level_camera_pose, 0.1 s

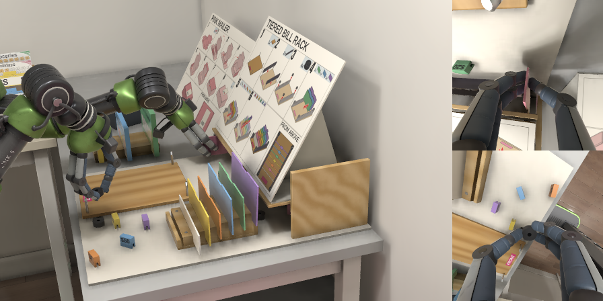R -279 570 1119, 0 100 0, -68 1 -74, 14, tips 0 -15 145, 12 15 146, -12 18 147. L -74 650 1473, 57 82 2, -13 6 99, 0, tips 0 7 144, 12 -7 145, -12 -6 145. Base. Camera 691, -2 41 91, 100 5 0
R430642530500600500432501426014t500500500i500500500m500500500 L482663618557582502487506599000t500500500i500500500m500500500 B500500500

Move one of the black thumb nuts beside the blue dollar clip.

R429654528501600500430500428000t500509497i500493497m500489496 L482663618557582502487506599001t500478488i500523487m500526483
